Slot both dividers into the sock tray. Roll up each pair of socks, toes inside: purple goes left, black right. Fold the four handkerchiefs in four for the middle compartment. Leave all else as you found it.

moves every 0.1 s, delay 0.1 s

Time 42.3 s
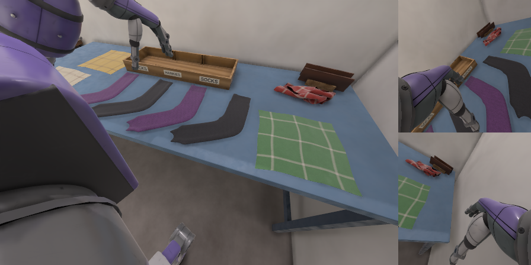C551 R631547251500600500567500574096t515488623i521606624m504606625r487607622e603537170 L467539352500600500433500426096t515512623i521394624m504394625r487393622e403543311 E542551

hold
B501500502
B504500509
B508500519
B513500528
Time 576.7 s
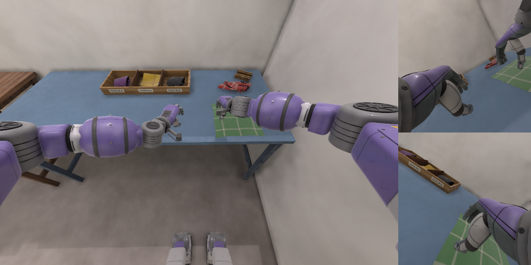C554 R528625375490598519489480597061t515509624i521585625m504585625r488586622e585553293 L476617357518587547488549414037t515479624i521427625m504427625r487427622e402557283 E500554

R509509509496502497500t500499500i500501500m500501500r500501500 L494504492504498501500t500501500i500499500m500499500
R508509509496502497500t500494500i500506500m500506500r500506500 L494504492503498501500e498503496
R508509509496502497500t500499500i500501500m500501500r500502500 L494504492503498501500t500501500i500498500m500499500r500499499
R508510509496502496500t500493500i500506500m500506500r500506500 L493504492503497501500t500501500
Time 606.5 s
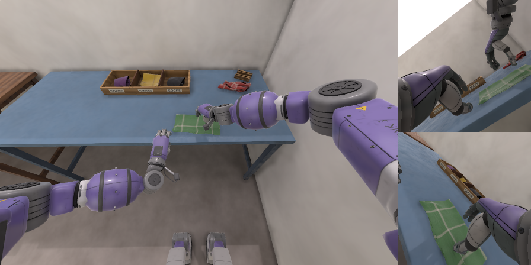C554 R503631368492598517447481582068t515505624i521589625m504588625r487589622e568544303 L463631337502566575498575434031t515476624i521431625m504431625r487430622e402579260 E500554

R490500512493493497500t500493500i500506500m500507500r500507500 L498499493501499500500
R494498508496496498500e477488506 L499500495
R498498504e497501500
Ri500501500e508509498
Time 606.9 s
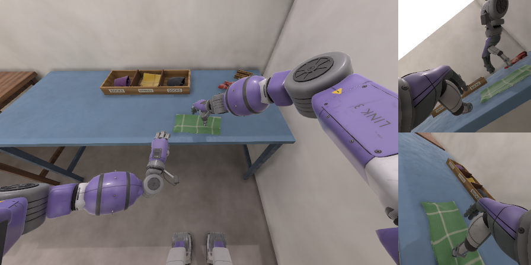C554 R500630372494599510440488579081t515498624i521594625m504595625r487596622e558539306 L463631335501565576499576435031t515476624i521431625m504431625r487430622e402580260 E500554

hold
Re510513496
Re513518493
Re512519493
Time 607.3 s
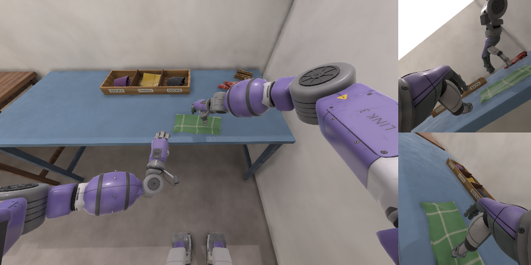C554 R500630371494599510440488580082t515498624i521595625m504595625r487596622e563544304 L463631335501565576499576435031t515476624i521431625m504431625r487430622e401579260 E500554

R500500500e510518493
Re509520492
Re507520491
Re506521490
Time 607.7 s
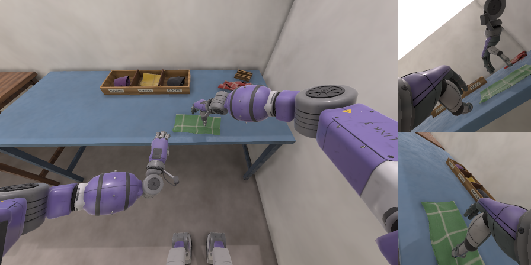C554 R500630371494599510440488579082t515498624i521595625m504595625r487596622e566552301 L463631335501565576499576435031t515476624i521431625m504431625r487430622e401579260 E500554

Re505522489
R499501502499499500500t500498500i500502500m500502500r500502500e498515494 L500500498
R495501507497495499500e486502502 L499499495
R492501509496494498500t500497500i500503500m500503500r500503500 L499500494501499500500
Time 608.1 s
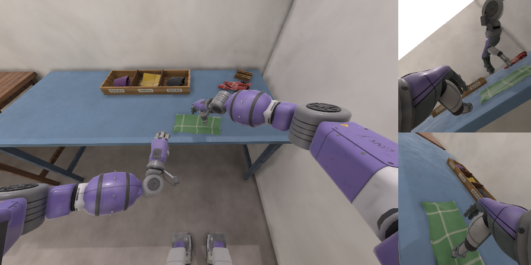C554 R499631372495600507438491578085t515496624i521597625m504597625r487597622e564558299 L462631334501565576499576435031t515476624i521431625m504431625r487430622e401579259 E500554

R493499508497495498500 L499500495
R496500505498497498500t500499500 L500500496
hold
hold
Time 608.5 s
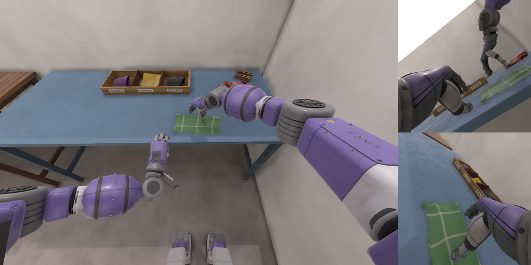C554 R497631375497600504434495575089t515495624i521599625m504598625r487599622e558557301 L462631332500564577499577436031t515476624i521431625m504431625r487430622e401580258 E500554

R500500500
hold
R500502500500499500500m500501500
R501506499499497500500
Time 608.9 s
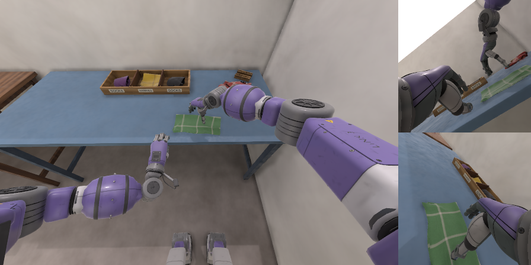C554 R497631375497600504434495575089t515495624i521599625m504599625r487599622e558558301 L462631332500564577499577436031t515476624i521431625m504431625r487430622e401580258 E500554

R502512499499496500500t500498500i500502500m500502500r500502500
R502517499499494499500
R502520499499493499500t500498500i500502500m500502500r500503500
R502521498499493499500
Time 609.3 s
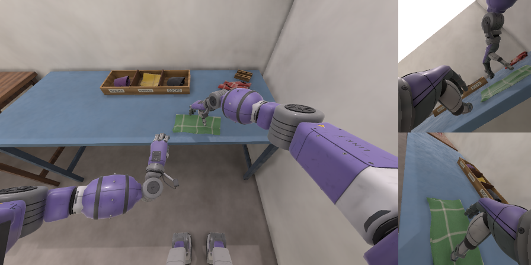C554 R498638374497600502427497569093t515492624i521601625m504601625r487601622e553562299 L462631332500564577499577436031t515476624i521431625m504431625r487430622e401580258 E500554

R503518498499494499500t500499500i500501500m500502500
R502513499500495499500
R501508499500497499500
hold
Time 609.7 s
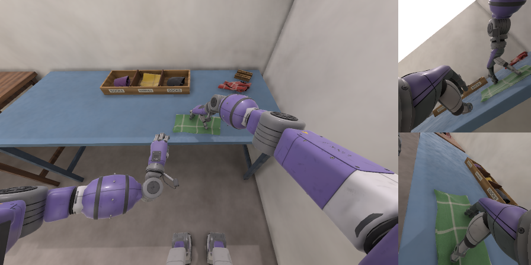C554 R499643373498600501423498564096t515492624i521602625m504602625r487603622e547565298 L462631332500564577499577436031t515476624i521431625m504431625r487430622e401580258 E500554

hold
hold
R500500500
R500502500
hold
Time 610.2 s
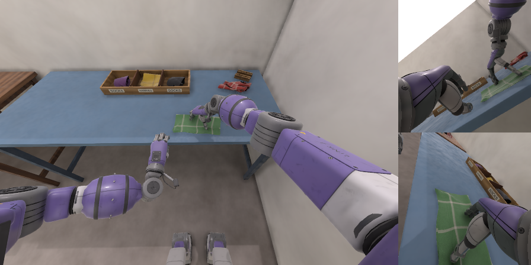C554 R499644373499600501423498563096t515491624i521602625m504602625r487603622e545565298 L462631332500564577499577436031t515476624i521431625m504431625r487430622e401580258 E500554

R500502500
R500502501
R500503500
R500503500500501500500
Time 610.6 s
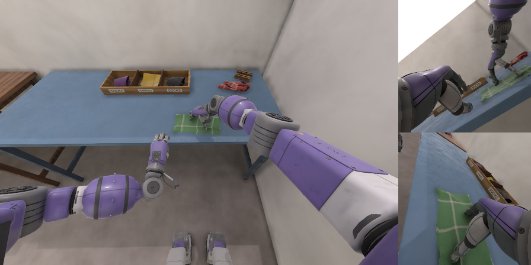C554 R499645373498600501423498563096t515491624i521602625m504602625r487603622e543565298 L462631332500564577499577436031t515476624i521431625m504431625r487430622e401580258 E500554

R500503500500504500500
R500503499500508500500
R500503498500511499500
R500503498500513500500t502501500m500499500
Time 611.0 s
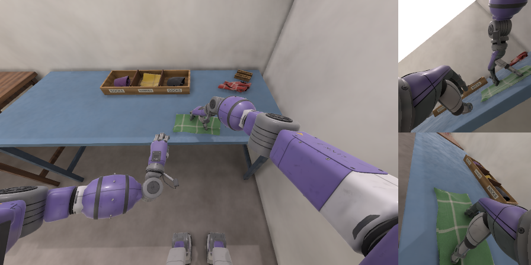C554 R499645374499600501427498568096t514491624i521602625m504603625r487603622e545566298 L462631332500564577499577436031t515476624i521431625m504431625r487430622e401580258 E500554

R501503498500514500500
R501503498500513500500t503502501
R500502498500513500500m500498501
R500502498499514500500
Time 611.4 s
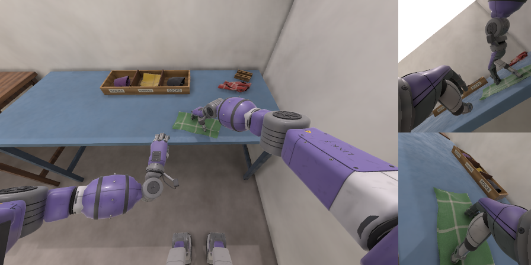C554 R499645373499600502443498582096t514490624i521602625m504603625r487603622e551564298 L462631332500564577499577436031t515476624i521431625m504431625r487430622e401580258 E500554

R500503498499514500500t503502501
R501503498500514500500
R501503498500514500500m499498500
R501503498500514500500
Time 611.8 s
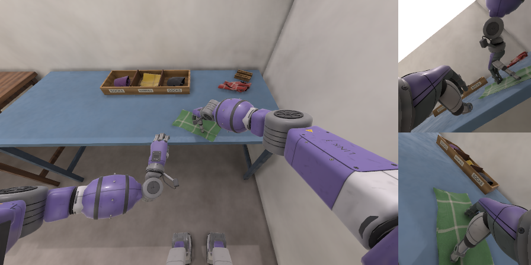C554 R499645373499600501458499591096t515492624i521602625m505603625r487603622e552564298 L462631332500564577499577436031t515476624i521431625m504431625r487430622e401580258 E500554

R500503498500514500500
R500502498500514500500
R500502498500514500500
R500503497500514500500
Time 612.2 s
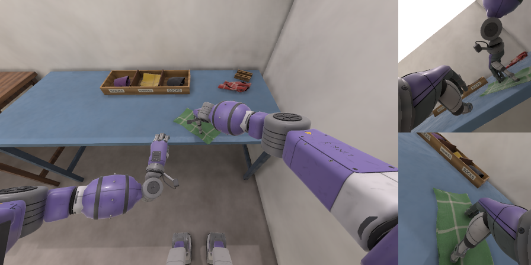C554 R499645372500600501477499597095t515491624i521602625m504602625r487603622e551565298 L462631332500564577499577436031t515476624i521431625m504431625r487430622e401580258 E500554

R500503497500514500500
R500503498500514500500
R500503498500513500500
R500503497500513500500m499500501
